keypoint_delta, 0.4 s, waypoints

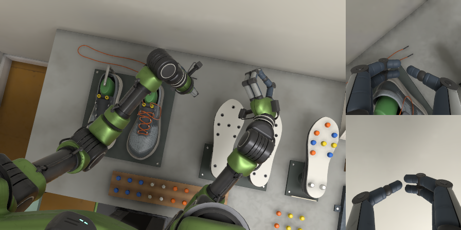R 231 1106 279, -12 6 99, -74 -67 -5, 3, tips 0 -11 130, 12 10 131, -12 10 131. L 27 1330 303, 14 95 27, 62 13 -78, 11, tips 0 15 129, 12 -13 131, -12 -14 131. Base. Camera 1452, -1 99 13, 100 1 0

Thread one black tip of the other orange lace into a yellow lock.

R500500500497497499504503500t500500500i500500500m500500500 L532603529447509442448513443t500500500i500500500m500500500 B500500500
